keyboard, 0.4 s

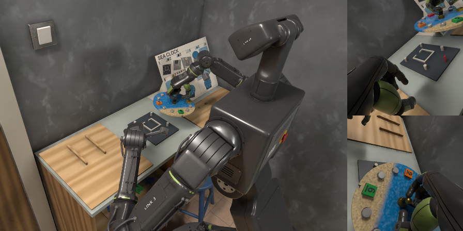R 89 718 1061, 2 100 1, -99 2 -16, 14, tips 17 26 106, 17 68 108, 6 44 74, -10 40 66, -21 39 59. L -51 765 812, 17 93 31, 31 25 -92, 15, tips 15 -26 124, 15 -68 125, 6 -43 74, -10 -41 66, -22 -39 60. Base. Camera 864, 6 61 79, 100 -9 0

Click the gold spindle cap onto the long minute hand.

R> a29 f10 s10 i1 q8 l1 x1 L> x1
